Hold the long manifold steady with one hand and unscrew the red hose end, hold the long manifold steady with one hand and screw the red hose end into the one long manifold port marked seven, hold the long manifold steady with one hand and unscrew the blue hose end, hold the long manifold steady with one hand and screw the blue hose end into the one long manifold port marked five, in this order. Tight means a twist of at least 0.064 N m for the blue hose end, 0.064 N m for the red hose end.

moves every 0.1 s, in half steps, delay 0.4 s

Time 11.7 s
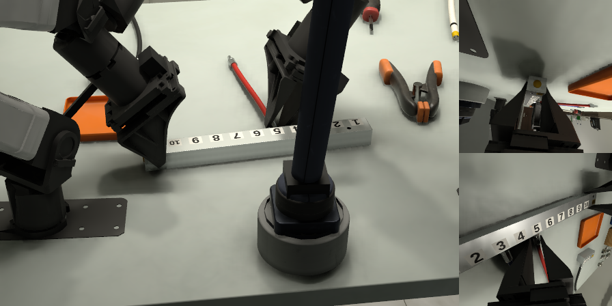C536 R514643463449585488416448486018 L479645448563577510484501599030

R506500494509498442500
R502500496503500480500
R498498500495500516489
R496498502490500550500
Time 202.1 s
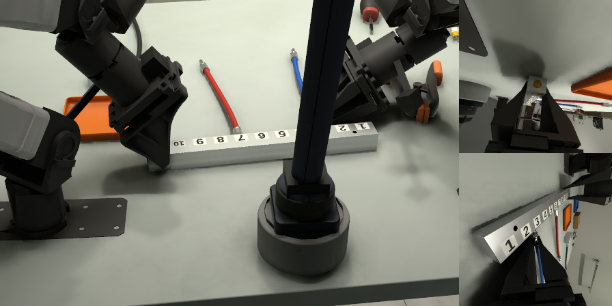C536 R529643466414550488451413495010 L481644448565575509485501599030

R456502494502500496500
R466504490
R481504485
R491500486
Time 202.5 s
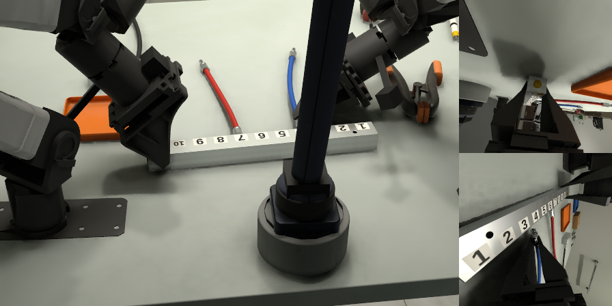C536 R522642467415551489449414493010 L481644448565575509485501599030

R499500486
R500500490
hold
hold
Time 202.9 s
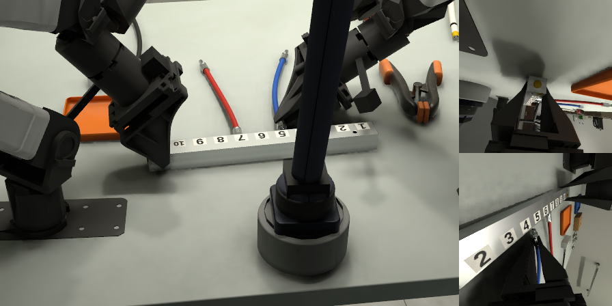C536 R516643465416553489447415493010 L481644448565575509485501599030

hold
R494494498502496500500
R490494496500492502500
hold
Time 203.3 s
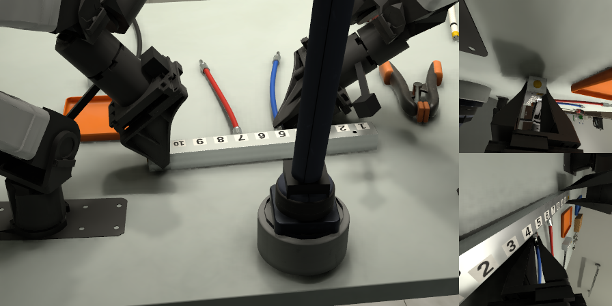C536 R516643463416553489447415493010 L481644448565575509485501599030

R494494498502496502500
R498496496
R498494494502500500500
R498494494
R500496490
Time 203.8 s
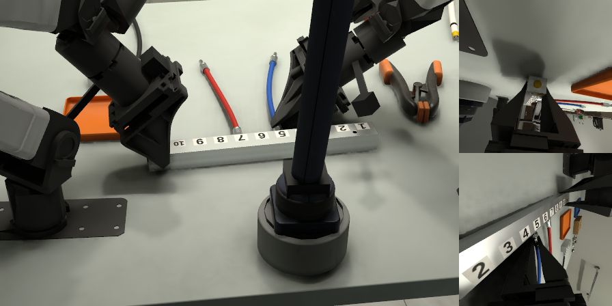C536 R515643463416553487448415492010 L481644448565575509485501599030

R498496490
R501496486
hold
hold
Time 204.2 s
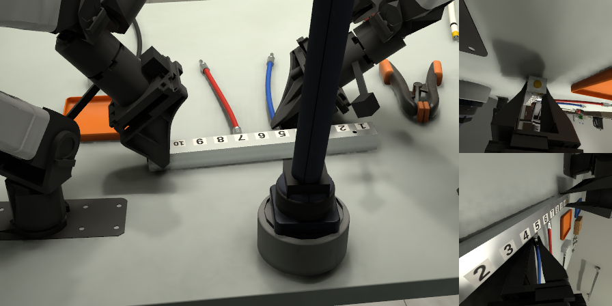C536 R515643462417554487447416493010 L481644448565575509486501599030

hold
R498494490504494492500
R496494490507494478500
R496496490510494456500
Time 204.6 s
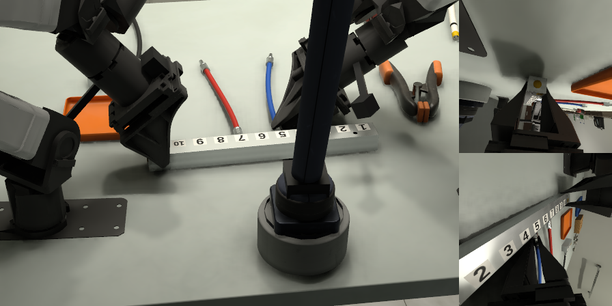C536 R516643462417554489446416493010 L481644448565575509486501599030

R498498490511494436500
R501502488512494414500
R503506486513494400500
R505506484513492393500
R507506484513492391500
